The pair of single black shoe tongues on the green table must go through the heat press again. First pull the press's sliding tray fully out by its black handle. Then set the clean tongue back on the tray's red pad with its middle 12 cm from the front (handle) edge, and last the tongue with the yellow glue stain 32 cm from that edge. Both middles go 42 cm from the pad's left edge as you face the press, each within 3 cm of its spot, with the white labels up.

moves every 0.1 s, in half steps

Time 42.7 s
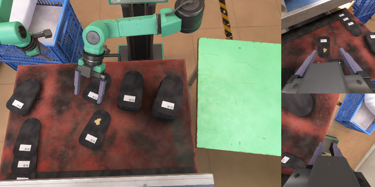C571 R396693362500598522472479594034e383638420 L449674307475576440407499537080e537630362

L504488512e502492501
Le500504500
hold
hold
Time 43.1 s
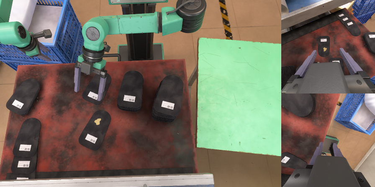C571 R396693361500598522472479594034e383638419 L450673308475576440407499537080e537630362

hold
hold
hold
hold
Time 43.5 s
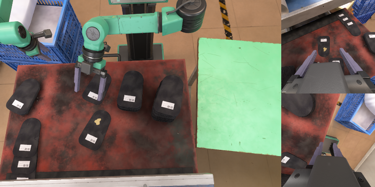C571 R396693362500598522472479594034e383638420 L450673308475576440407499537080e537630362

hold
hold
hold
hold
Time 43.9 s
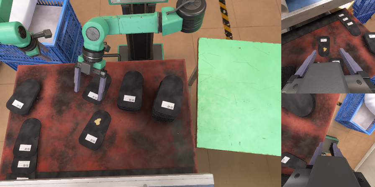C571 R396693362500598522472479594034e383638420 L450673308475576440407499537080e537630362

done
